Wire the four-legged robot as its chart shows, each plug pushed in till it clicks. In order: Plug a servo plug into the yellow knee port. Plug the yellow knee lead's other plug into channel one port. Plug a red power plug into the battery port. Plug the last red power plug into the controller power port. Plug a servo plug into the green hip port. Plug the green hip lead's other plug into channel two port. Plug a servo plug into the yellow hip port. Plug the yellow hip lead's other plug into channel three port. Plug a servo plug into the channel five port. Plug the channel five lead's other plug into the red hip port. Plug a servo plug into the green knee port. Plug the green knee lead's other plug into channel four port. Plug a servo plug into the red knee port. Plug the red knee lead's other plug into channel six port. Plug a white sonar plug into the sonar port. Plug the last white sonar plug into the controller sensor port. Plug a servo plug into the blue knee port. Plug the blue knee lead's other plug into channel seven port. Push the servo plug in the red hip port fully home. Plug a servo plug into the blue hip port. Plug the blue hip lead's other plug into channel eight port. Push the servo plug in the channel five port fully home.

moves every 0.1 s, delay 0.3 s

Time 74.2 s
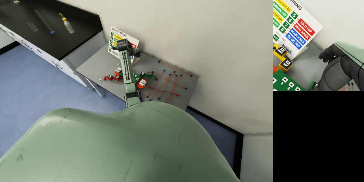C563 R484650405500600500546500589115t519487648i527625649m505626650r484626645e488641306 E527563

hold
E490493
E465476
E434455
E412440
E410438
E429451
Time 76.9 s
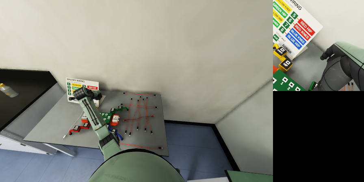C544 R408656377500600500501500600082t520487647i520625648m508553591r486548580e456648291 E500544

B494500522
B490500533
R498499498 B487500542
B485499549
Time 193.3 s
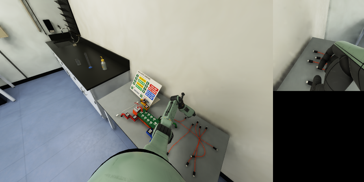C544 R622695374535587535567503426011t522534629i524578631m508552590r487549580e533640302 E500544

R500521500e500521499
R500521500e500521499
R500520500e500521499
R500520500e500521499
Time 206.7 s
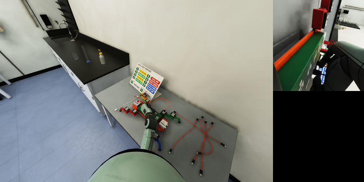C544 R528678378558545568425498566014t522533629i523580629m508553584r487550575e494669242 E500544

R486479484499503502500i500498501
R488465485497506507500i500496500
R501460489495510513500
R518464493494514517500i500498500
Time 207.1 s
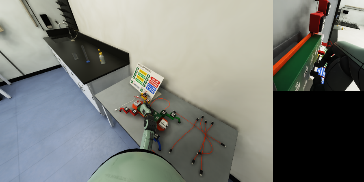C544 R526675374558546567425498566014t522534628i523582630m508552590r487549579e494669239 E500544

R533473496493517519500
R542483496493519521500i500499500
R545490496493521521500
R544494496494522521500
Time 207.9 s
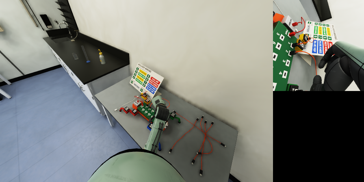C544 R547657366547583531471481594012t522534628i523578630m508552590r487549579e503667260 E500544

R536499496499526516500
R535500496500526515500
R534500496501527513500
R533500496502527512500
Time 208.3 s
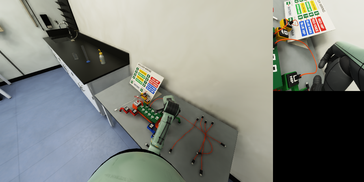C544 R563657363530594513513482598012t522534628i523578630m508552590r487549579e512664270 E500544

R533500496502527512500
R533500496503528511500
R533500495504528509500
R532500496504528508500
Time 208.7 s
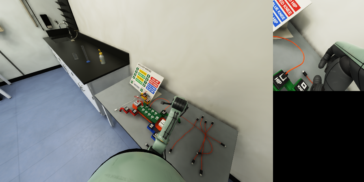C544 R578657361513599507554488583012t522534628i523578630m508552590r487549579e519660276 E500544

R532500496505529507500
R532501495505529506500
R531503495506528504500
R532505496507529503500
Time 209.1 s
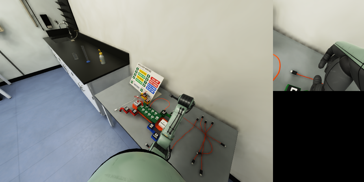C544 R592657359500599510586495551012t522534628i523578630m508552590r487549579e525656281 E500544

R531509496507529502500
R531513496507529501500
R529518497508529500500
R526523497508528498500
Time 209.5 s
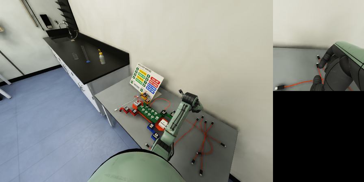C544 R606659357499598520600499508012t522534628i523578630m508552590r487549579e530653284 E500544

R524529497509528497500
R521534498509529496500
R519538499509528495500
R518540499509525494500
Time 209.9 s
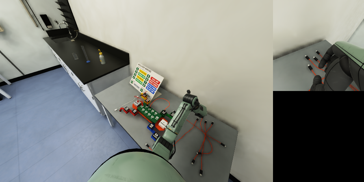C544 R619668356511595530594501465012t522534628i523578630m508552590r487549579e532651286 E500544

R517540498507521494500
R515536499505514496500
R511528499503507498500
R505514499
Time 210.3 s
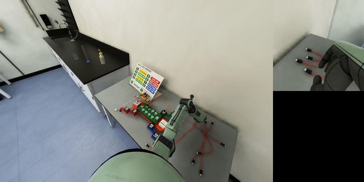C544 R629684355530589535572502431012t522534628i523578630m508552590r487549579e533649288 E500544

hold
R499500500
hold
hold
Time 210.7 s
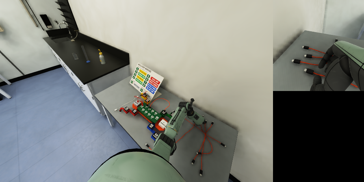C544 R633693354536587535565503424012t522534628i523578630m508552590r487549579e535647289 E500544

R507503502
R513507503
R517510504500499500500
R516512503
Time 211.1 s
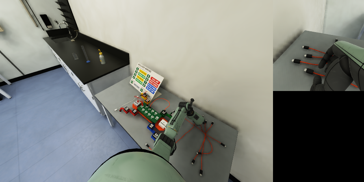C544 R634694355536587535565503424012t522534628i523578630m508552590r487549579e535648289 E500544

R511512502500499499500
R505513501
R502511500500500500500
R500508500
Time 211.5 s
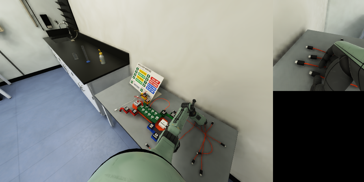C544 R641698356536587535566503425012t522534628i523578630m508552590r487549579e539643292 E500544

R500504500
hold
R499502500
hold
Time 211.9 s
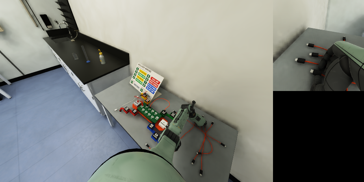C544 R642702356536587535566502425012t522534628i523578630m508552590r487549579e541641294 E500544

Rt500501500i500499500
Rt500504500i500496500
hold
Rt500504500i500496500
Ri500496500
Ri500496500
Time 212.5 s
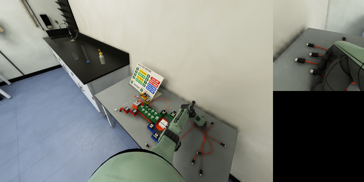C544 R642702356536587535566502425010t522535628i523577630m508552590r487549579e541641294 E500544

Rt500502500i500496500
Ri501496500
Rt500503500i501496500
Rt500503500i501496500
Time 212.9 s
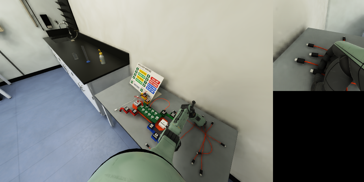C544 R642702356536587535566502425004t522539628i524573630m508552590r487549579e541641294 E500544

Rt500501499i500499499
Rt500505498i500495498m500500497r500500498
Rt501509496i501491496m500499496r500500496
Rt501510496i502490496
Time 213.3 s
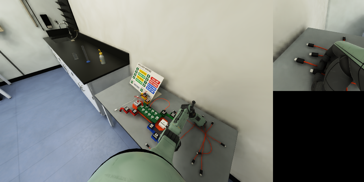C544 R642702356536586535566502425001t522541629i525570631m508552590r487549579e541641294 E500544

Ri502490495m500500496r500500497
R499501500t501510496m500500496r500500497
Rm500500496r500500497
Rm500500496r500500497
